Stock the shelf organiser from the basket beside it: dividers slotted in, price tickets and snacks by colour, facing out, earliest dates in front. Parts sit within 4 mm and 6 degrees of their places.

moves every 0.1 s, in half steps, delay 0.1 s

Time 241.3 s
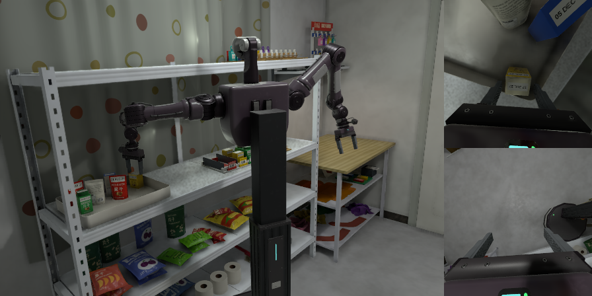C515 R667627691519595477416504446110e636496672 L377637658499600501409499542067e406549592

L502510496500500500500
L502502496
hold
hold
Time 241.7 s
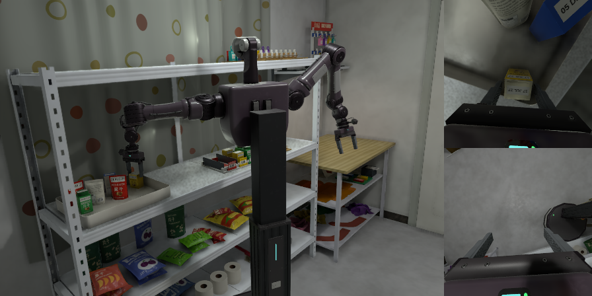C515 R667627691519595477416504446110e636496672 L377640658500600500409500542067e406549594

L500498500500500500460
L499498498500500500460
L501498497500500500460
hold
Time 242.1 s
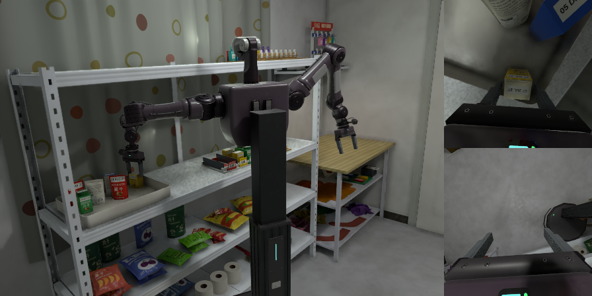C515 R667627691519595477416504446110e636496672 L377639658500600500409500542066e405549594

L502498496500500500460
L501498497500500500490
L502498499500500500490
L502498499500500500490
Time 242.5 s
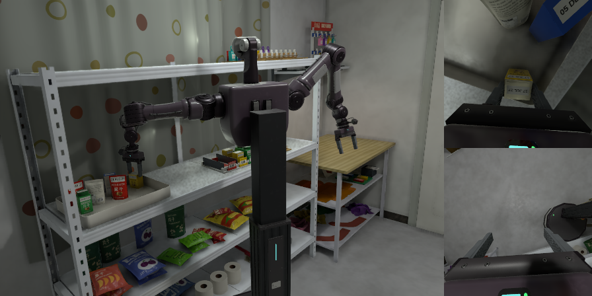C515 R667627691519595477416504446110e636496672 L377639658500600500409500542055e406549594

hold
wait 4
L501488497503500501505
L502474496505500501500
L504458495513500506500
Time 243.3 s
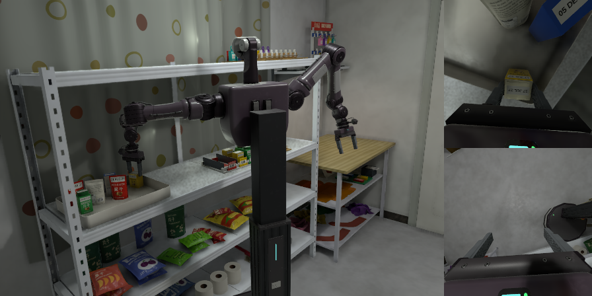C515 R667627691519595477416504446110e636496672 L377638658500600501409499542055e406549593

L505446493521500509500
L506438487525500511500e537516428
L507436489526500513500e541502430
L508436491526500513500e544494433
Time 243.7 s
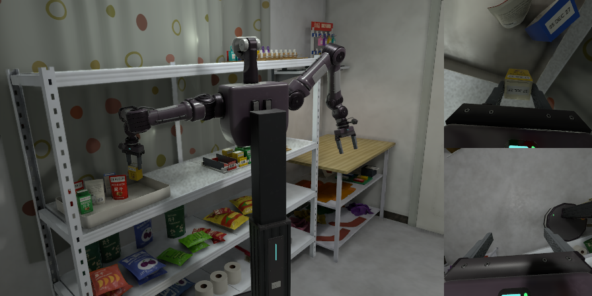C515 R667627691519595477416504446110e636496672 L378626656492598517410486541055e412553580

L513438499528498512500e546492439
L533446518525492504500e537498456
L556460537523488496500
L573476555516484488500
